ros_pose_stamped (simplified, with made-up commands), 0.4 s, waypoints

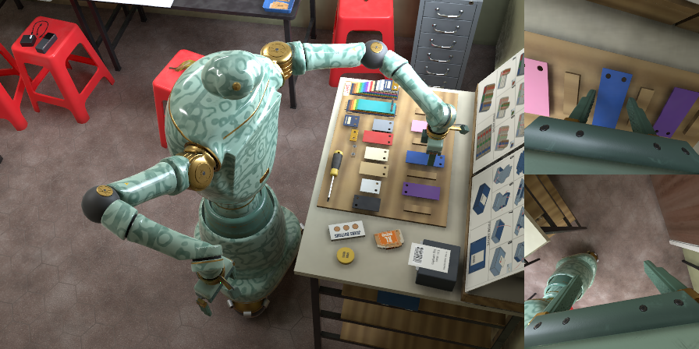R 317 -474 228, 0 0 -100, 0 -100 0, 110. L 608 349 45, 0 0 -100, 29 -96 0, 56. Base. Camera 871 -901 1701, -36 45 -82, 85 51 -9
right_pose: {position: {x: 0.3170, y: -0.4738, z: 0.2282}, orientation: {x: 1.000, y: 0.000, z: 0.000, w: 0.000}}
right_gripper: {position: 0.1100}
left_pose: {position: {x: 0.6075, y: 0.3494, z: 0.0446}, orientation: {x: -0.989, y: -0.146, z: 0.001, w: 0.000}}
left_gripper: {position: 0.0558}
base: {forward: 0.0000, left: 0.0000, turn_left: 0.000}

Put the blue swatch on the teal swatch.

right_pose: {position: {x: 0.3171, y: -0.4737, z: 0.2281}, orientation: {x: 1.000, y: 0.000, z: 0.000, w: 0.000}}
left_pose: {position: {x: 0.6076, y: 0.3490, z: 0.0285}, orientation: {x: -0.989, y: -0.146, z: 0.001, w: 0.000}}
base: {forward: 0.0000, left: -0.0001, turn_left: 0.000}
